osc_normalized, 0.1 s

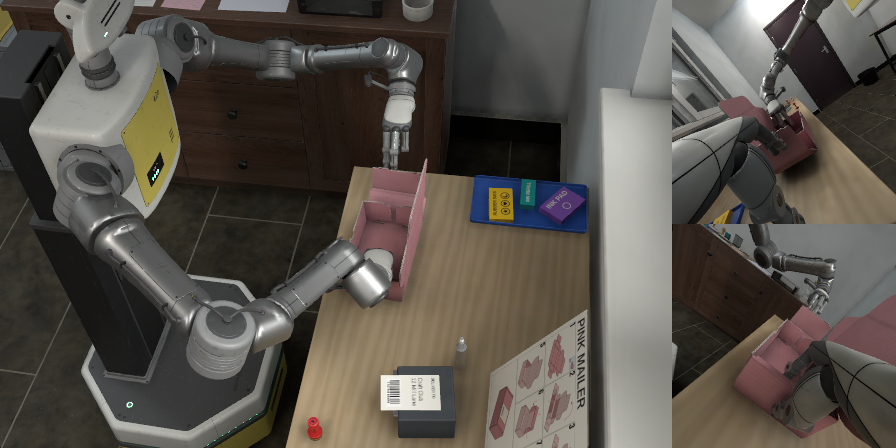R 587 -73 778, -1 15 -99, 1 99 15, 3, tips 16 35 134, 27 55 135, 2 55 132, -11 47 60. L 577 269 830, 3 -40 -92, -6 91 -40, 88, tips 10 2 134, 25 -102 138, 7 -102 135, -11 -44 72. Base. Camera 806 -1146 2259, -17 63 -76, 98 19 -6

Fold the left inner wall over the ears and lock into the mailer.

[0.000, 0.000, 0.000, 0.000, 0.000, 0.000, 0.99, 0.000, 0.000, 0.000, 0.001, -0.009, -0.006, -0.001, -0.006, -0.003, 0.000, 0.000, 0.000, 0.002, -0.102, 0.016, 0.020, 0.002, -0.002, -0.61, 0.001, -0.016, -0.002, 0.002, -0.016, -0.003, 0.000, 0.012, -0.002, 0.000, 0.000, 0.000, 0.000, 0.000, 0.000]
